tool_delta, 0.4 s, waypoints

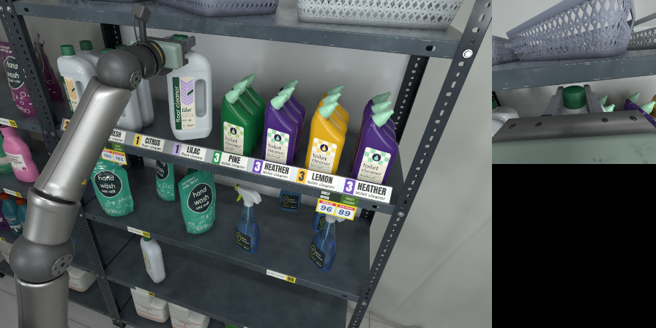R -145 149 762, 36 -8 93, 93 1 -36, 35. Base. Camera 1240, 2 54 84, 100 -3 0

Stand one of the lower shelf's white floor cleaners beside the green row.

R474483548456504497490 B500500500
